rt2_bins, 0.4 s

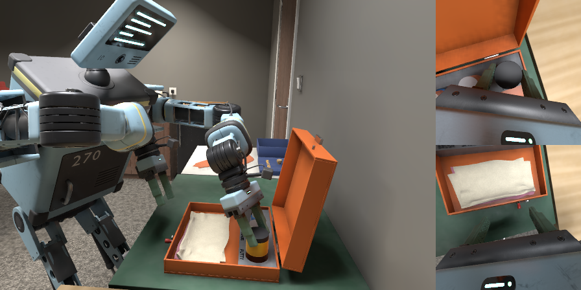R 373 2 123, 46 -3 -89, 41 -88 24, 85. L 650 20 89, 50 -3 -87, -8 -100 -1, 53. Base. Camera 877 -565 476, -49 83 -25, 86 51 2

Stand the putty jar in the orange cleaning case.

0 128 128 128 128 128 128 58 128 127 126 128 128 128 141 128 128 128
